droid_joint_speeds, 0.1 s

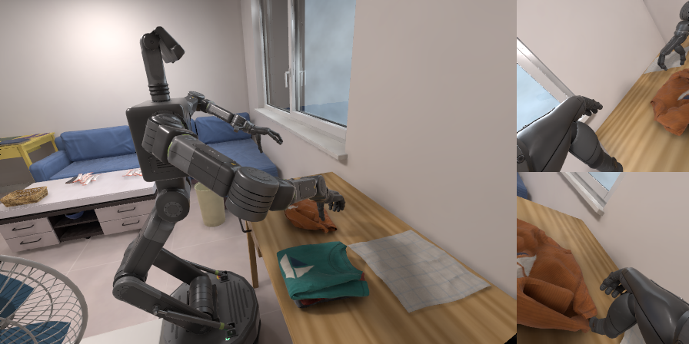R joints 65 53 -90 91 57 -24 21, 540 -213 844, 15 9 -98, 83 53 18, 52, tips 15 13 124, 21 81 125, 4 80 125, -12 81 121, -27 83 109. L joints -63 103 42 124 19 -15 70, 452 250 996, 37 -22 -90, -78 46 -43, 96, tips 15 12 123, 21 -106 124, 4 -106 125, -13 -107 122, -29 -104 102. Torso joints 336. Base. Camera 133 -915 1362, 19 90 -39, 97 -23 -7

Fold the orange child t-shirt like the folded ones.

[-0.04, -0.12, 0.25, 0.10, -0.45, -0.38, 0.56, 0.46, 0.000, 0.000, 0.000, 0.000, 0.000, 0.000, 0.000, 0.000, 0.000, 0.000, 0.000, 0.000, 0.000, 0.000, 0.000, 0.00, 0.00, 0.00, 0.00, 0.00, 0.00, 0.00, 0.00, 0.000, 0.000, 0.000, 0.000, 0.000, 0.000, 0.000, 0.000, 0.000, 0.000, 0.000, 0.000, 0.000, 0.000, 0.000, 0.000, 0.000, 0.000, 0.00]
